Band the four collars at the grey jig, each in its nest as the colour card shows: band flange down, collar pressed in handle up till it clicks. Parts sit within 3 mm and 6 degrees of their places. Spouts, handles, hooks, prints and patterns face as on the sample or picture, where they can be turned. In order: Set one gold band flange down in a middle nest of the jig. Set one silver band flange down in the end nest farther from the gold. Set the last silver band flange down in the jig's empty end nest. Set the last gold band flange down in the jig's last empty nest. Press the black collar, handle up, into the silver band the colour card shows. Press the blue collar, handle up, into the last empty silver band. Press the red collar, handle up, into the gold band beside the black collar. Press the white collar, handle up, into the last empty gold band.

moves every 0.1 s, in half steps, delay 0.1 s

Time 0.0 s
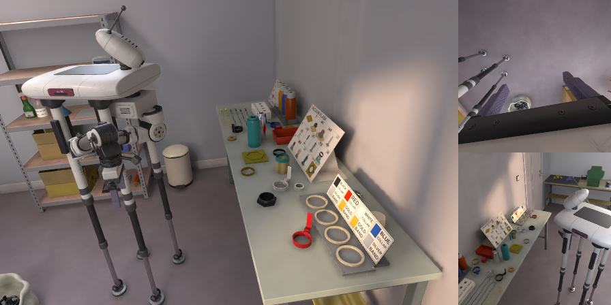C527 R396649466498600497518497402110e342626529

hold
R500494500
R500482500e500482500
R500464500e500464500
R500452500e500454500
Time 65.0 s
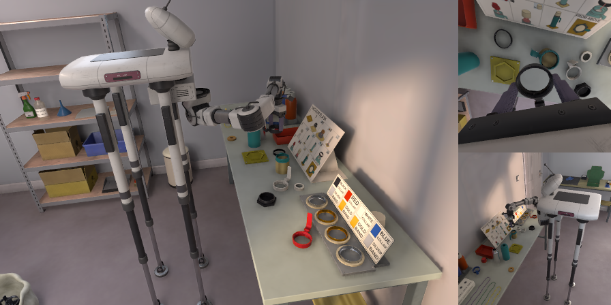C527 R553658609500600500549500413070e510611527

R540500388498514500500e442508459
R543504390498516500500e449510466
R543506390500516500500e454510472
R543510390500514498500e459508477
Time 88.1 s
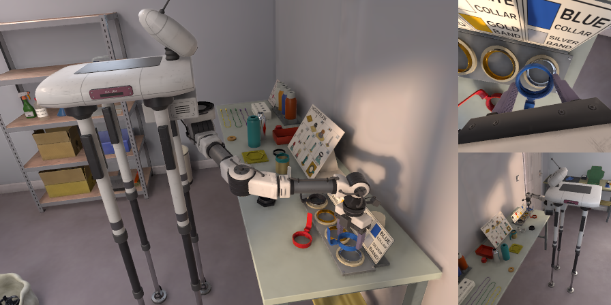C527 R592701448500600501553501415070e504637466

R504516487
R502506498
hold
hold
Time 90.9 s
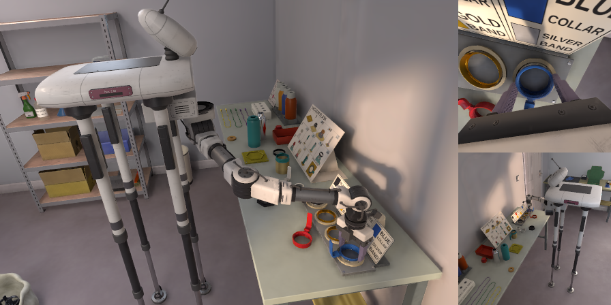C527 R593710447500600500553500415071e506642468

R500532500
R500538500
R500540500
R500546500
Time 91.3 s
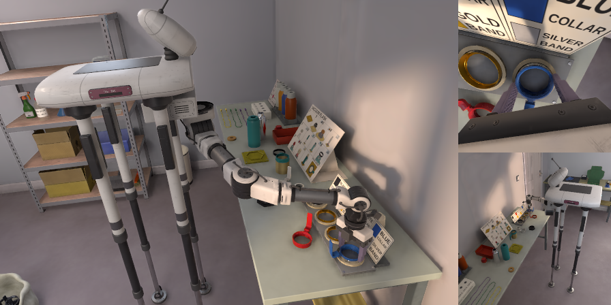C527 R593710447501600500553500415071e506642468

R500550500
R504506498
R502506500
hold
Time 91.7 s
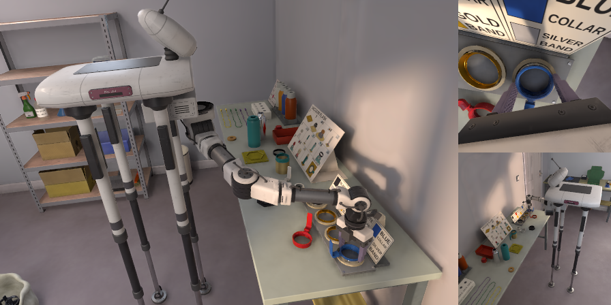C527 R593710447500600500553501415070e506642468

hold
hold
hold
R502502500
hold
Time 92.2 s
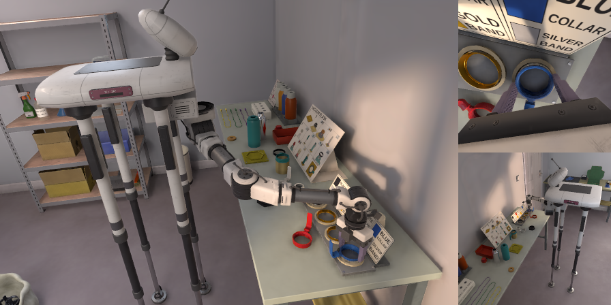C527 R593710447500600500553500415070e505642468

hold
hold
R500500500
hold
hold
hold
R500500500500500500512
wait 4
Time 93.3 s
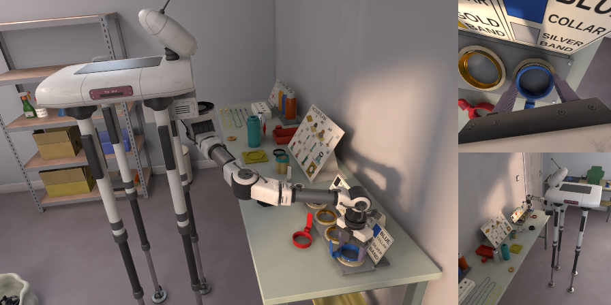C527 R593710447500600500553500415081e505642468

hold
hold
R500492500
R500480500500500500507
R496456502498500500500
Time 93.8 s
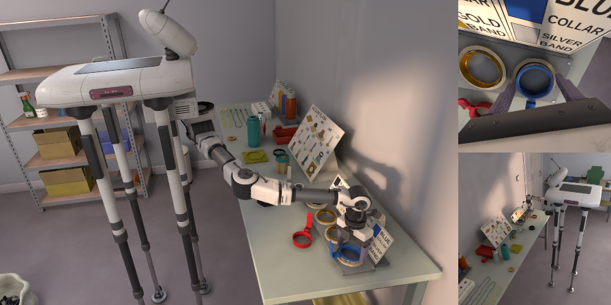C527 R593708447500600500553500415082e505641468

R491432507498500498500
R477422513491498489500
R462422521481498476500e404474456
R442436534481498476500e384480458
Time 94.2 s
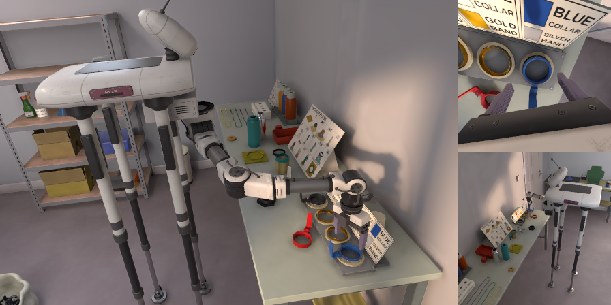C527 R589692450509599492553488416089e493636461

R421458548490498485500
R407484560502498502500
R399502565515496522500
R405516562520496528500e463506497
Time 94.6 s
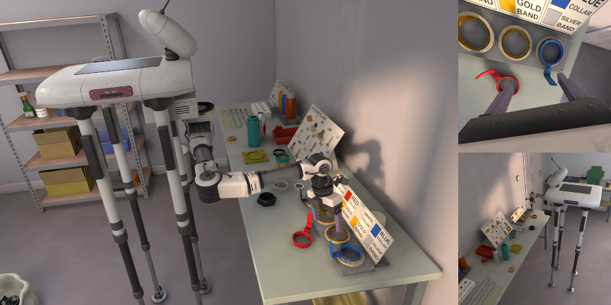C527 R569686462510599492555488417089e474636457

R420526552517498520500e464512499
R440532538509500511500e466518500
R466536520505500505500e476518501
R487528510
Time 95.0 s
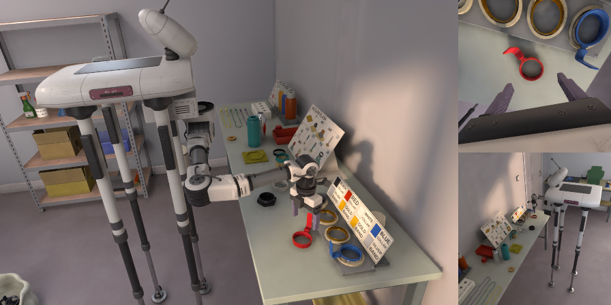C527 R556693470500600499556499417089e467639457

hold
hold
R500500500
R500502500
hold
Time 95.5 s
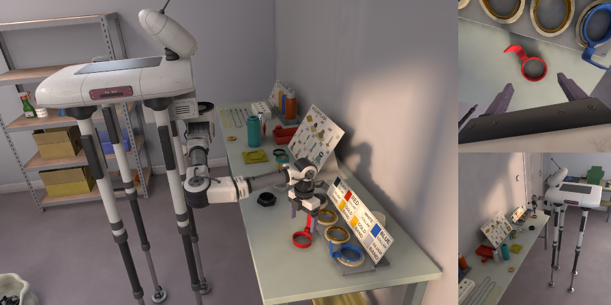C527 R556694471500600500556500417089e467640457

hold
R500502498
hold
hold
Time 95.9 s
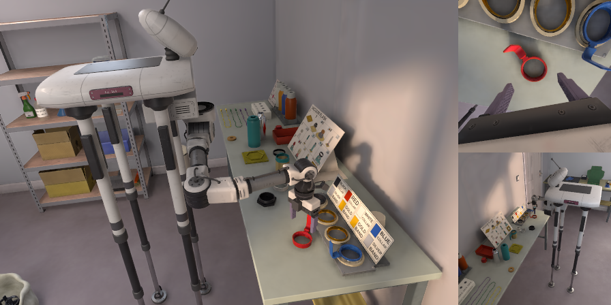C527 R556695471500600500556500417089e467640457

hold
R500516502
R500534502
R500542502
R500544502
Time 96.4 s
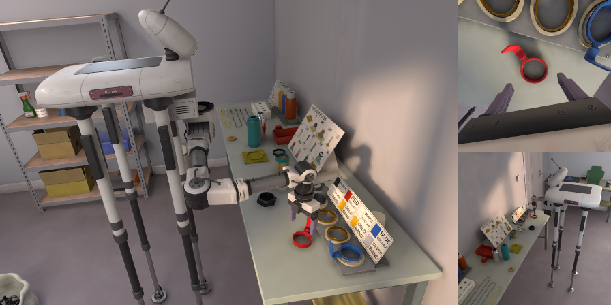C527 R556699471500600500556500417089e466643457

R500544500
R500542500
R500536500
R500528500e500506502
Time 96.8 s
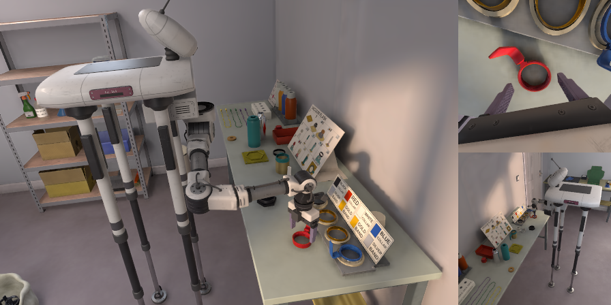C527 R556709471500600500556500417089e466648459

R500518500
R502510500
hold
R500502500
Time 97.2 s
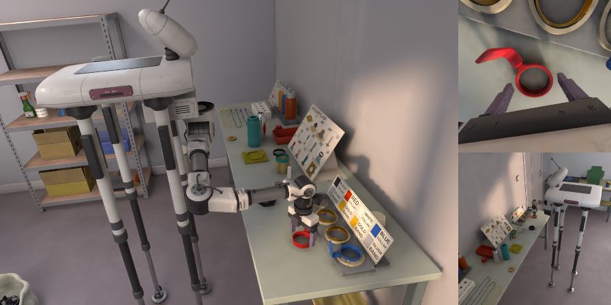C527 R556712471500600500556500417089e467648459

R498500500500500500471
hold
R500500500
hold
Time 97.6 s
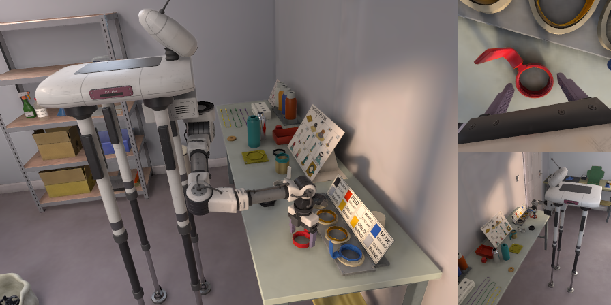C527 R556712471500600500556500417074e466648459

hold
hold
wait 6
R500482500
R502462502500496500500
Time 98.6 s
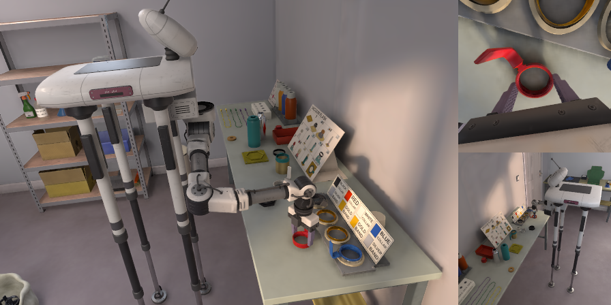C527 R556712471500600500556500417070e466648459

R509450509500480500500
R518450518500460500500
R525460523500440500500
R528474527500428500500e534474498
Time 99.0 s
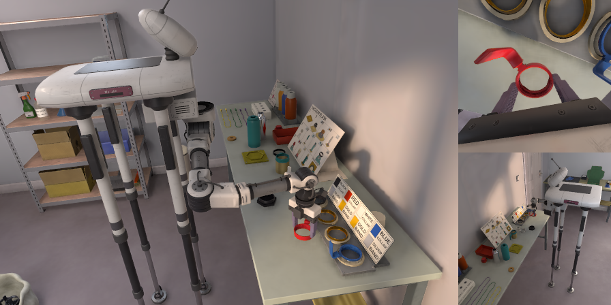C527 R559702474500600500572500431070e471642458

R532484528500424500500e538474499
R534488532500422500500e538480501
R534492532500422500500e543486505
R534494532500424500500e539486505
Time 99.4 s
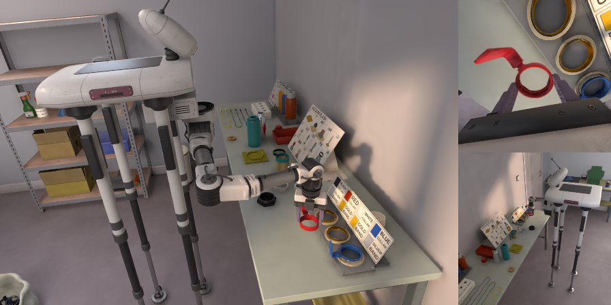C527 R566698480500600500598500483070e479638458

R534496532500424500500e541486507
R534498532500422500500
R534500532500422500500
R534500532502422500500
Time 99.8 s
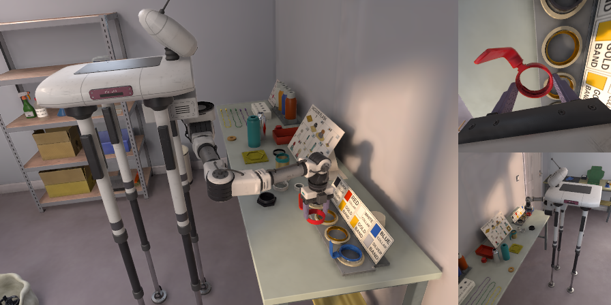C527 R573698487500600500592500540070e488636460

R534502532502422500500e538494511
R534504532500422498500e540492513
R537508534500424498500e544496517
R539514535500430500500e545498519
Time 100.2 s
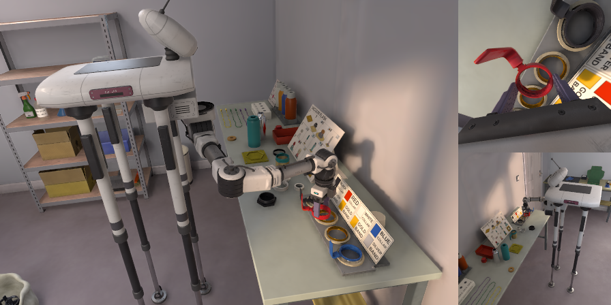C527 R581698494500600500554500584070e497635463

R530522528500456500500
R521526520500484498500
R509518511500496498500
hold
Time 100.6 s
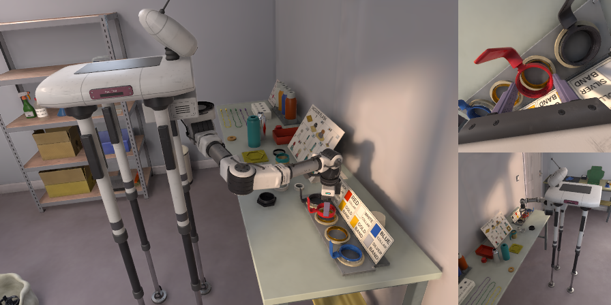C527 R587703500500600500529500596070e503636466

hold
R500500498
hold
hold
R500502500500502502500
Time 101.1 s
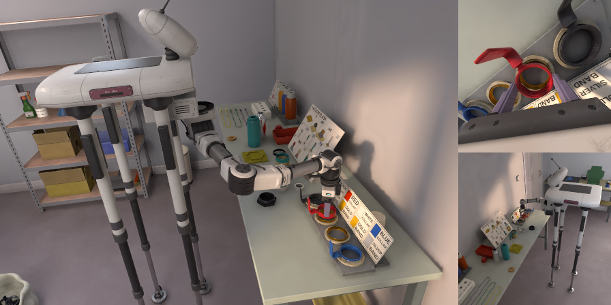C527 R587703500501600500529500596070e503636466

R502504502500506502500
R502506504500506500500
R502508502
R500510500
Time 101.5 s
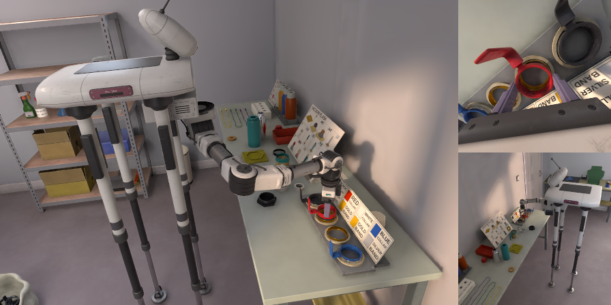C527 R587705500500600500532500595070e504637466

R500512500
R500512500
R500512500
R500510500
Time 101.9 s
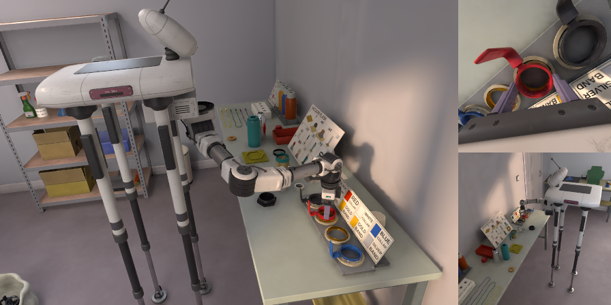C527 R587707500500600500532500595070e504639466

R500510500
R500512500
R500512500
R500512500
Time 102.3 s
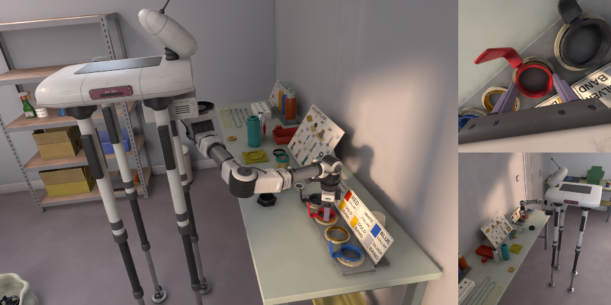C527 R587709500500600500532500595070e504640467

R500518500
R500522500
R500526500
R500530500
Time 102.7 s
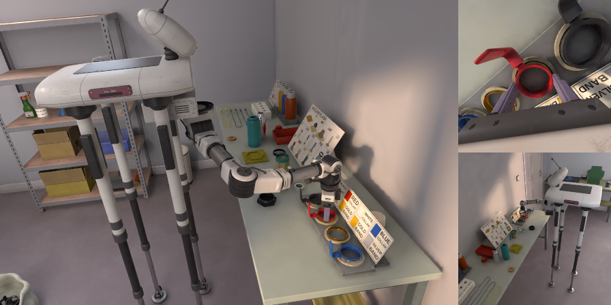C527 R587709500500600500532500595071e504640467

R500534500
R500536500
R498540500
R498544500
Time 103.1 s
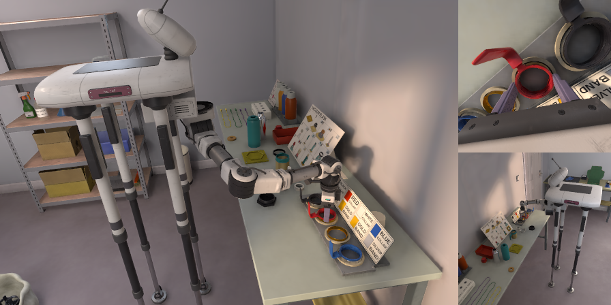C527 R587710500501600500532500595071e504641467

R502506500
hold
hold
hold
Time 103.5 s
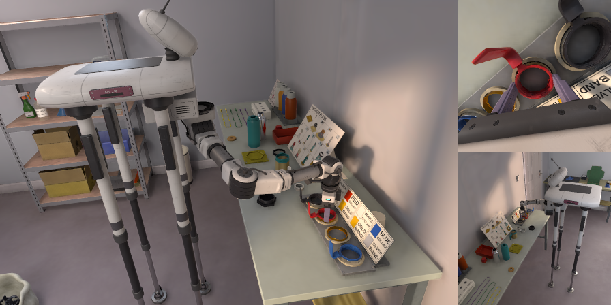C527 R587710500500600500532500595071e504641467

hold
hold
R502502500
hold
hold
hold
R500500500
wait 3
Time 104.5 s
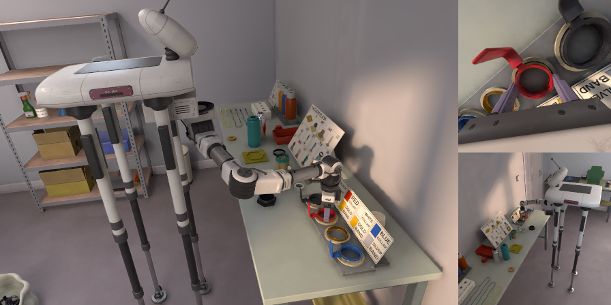C527 R587710500500600500532500595070e504641467

R500500500500500500512
hold
hold
hold
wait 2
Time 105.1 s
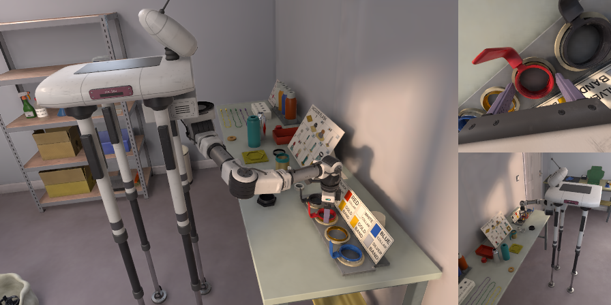C527 R587710500500600500532500595082e504641467

hold
R500490500
R500476500500502500507
R497452506500510500500
R496430517500520498500
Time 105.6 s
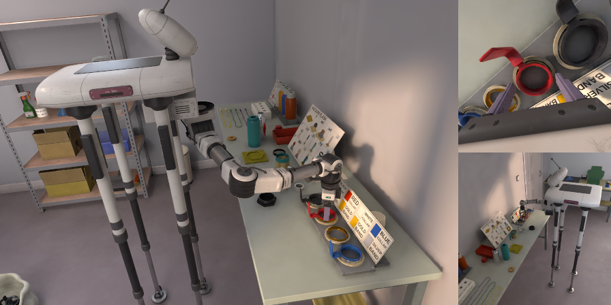C527 R587704501500600500535500594082e503638466

R496428531499538494500
R498436545498556486500e499474496
R497450555499566480500
R494462561503568473500
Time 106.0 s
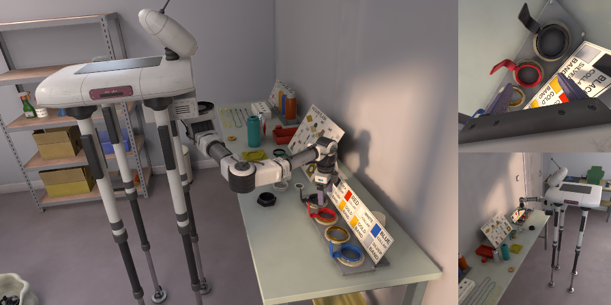C527 R586690510509600498567496574089e503634465

R492472567506568471500
R491480570510568468500
R487484572517568472500
R479488573524570479500
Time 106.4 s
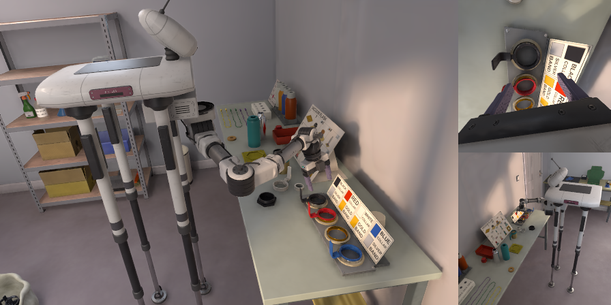C527 R584685525530595495591473531089e502639465

R471494574527570491500e518536516
R463500573528568500500
R456502570528568511500
R449504563525568519500e536526530
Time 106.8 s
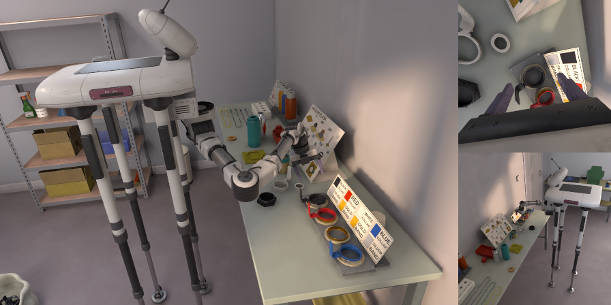C527 R576684541529596499593472476089e507647470

R445506557519568526500e541488523
R443508556516568528500e540458513
R438510554511568527500e540446515
R436512550507570525500e535466518
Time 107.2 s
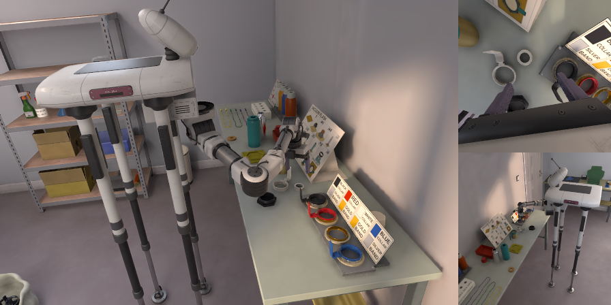C527 R563686553510600500571493430089e516641474

R436518548504564520500e527502523
R437528546501552510500e521510520
R452534534501532504500e513492510
R472534520e506488503
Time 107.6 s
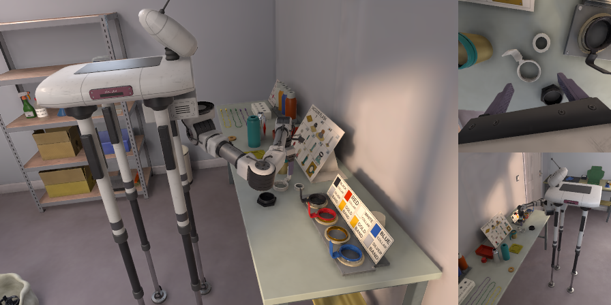C527 R550691563500600500541500409089e520640478

R489524509
R496510502
R500502500500502500500
hold
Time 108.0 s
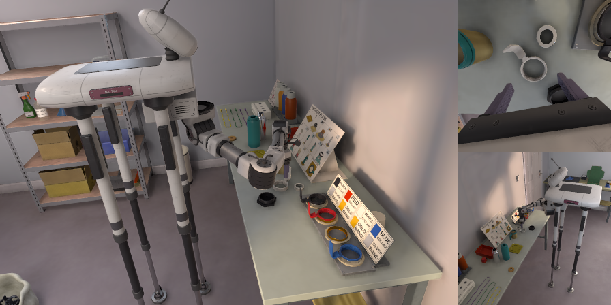C527 R549694564500600500540500408089e521640478

hold
R502516502
R502532502
R500542502
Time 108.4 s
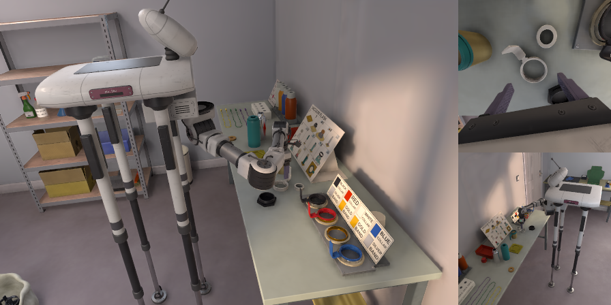C527 R549698564500600500539500408089e521642478

R500546502
R500546502
R500542500
R500534500
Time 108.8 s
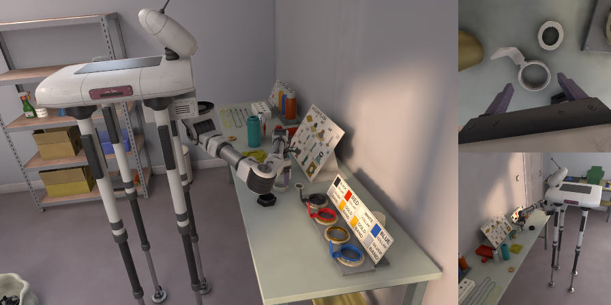C527 R549708565500600500539500408089e520647479

R500526500
R500518500e500502500
R500510500
R500504500
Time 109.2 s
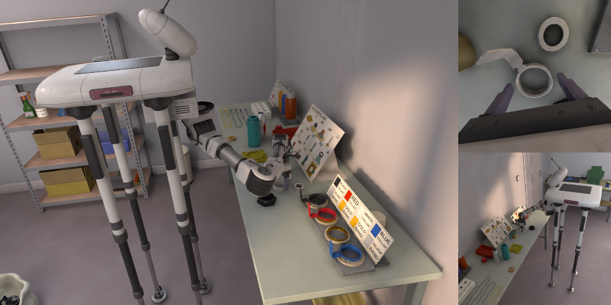C527 R549712564500600500539500408089e519648479

hold
R500500500500500500471
hold
R500502500
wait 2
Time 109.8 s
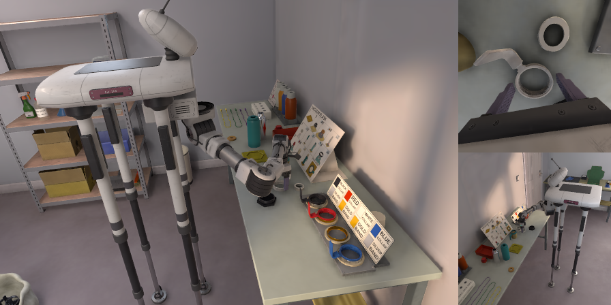C527 R549712564500600500539500408071e519648479

hold
hold
hold
R500482500
R500462500500498500500
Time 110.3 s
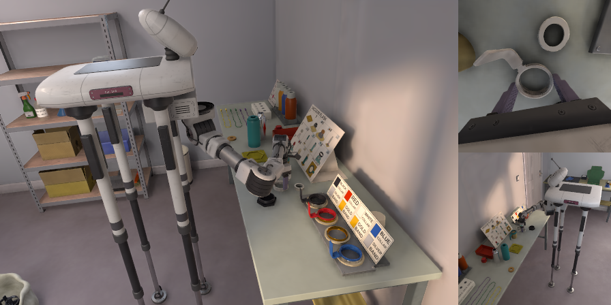C527 R549712564500600500539500408070e519648479

R505438493500492500500
R514420484500482500500
R528412466500462502500
R544414450500442502500e487434477
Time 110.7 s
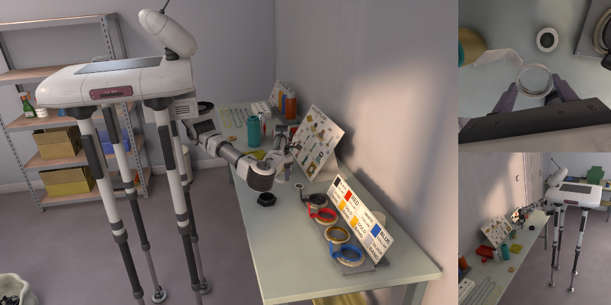C527 R553695561500600500553500415070e519639477

R556428434500430500500
R563446424500426500500
R566462413500424500500
R567474409500424500500e473478481
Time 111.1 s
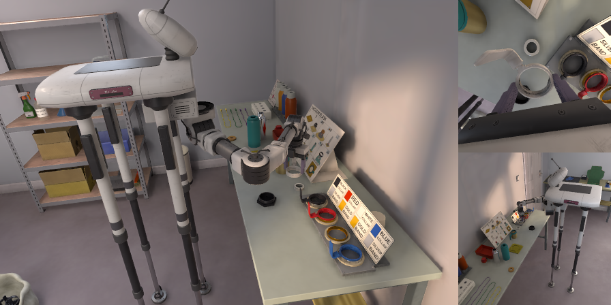C527 R564683547499600501586501449070e515631472

R563484405500424498500e474484483
R558490400500424498500e474488485
R551496395498424498500e474492485
R547502393498422498500e474496485
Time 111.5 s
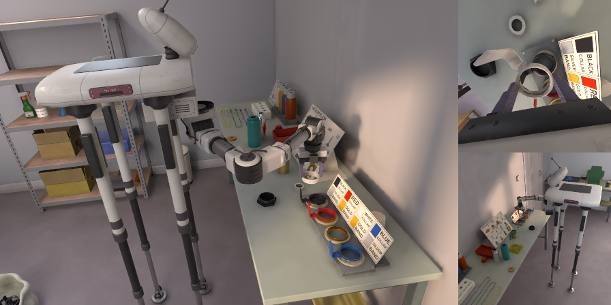C527 R579679523500600500599500510070e507627467

R539506392500422500500e476502487
R533510391500424500500e478502489
R526518390500424498500e478500489
R522526390500424498500e481502490
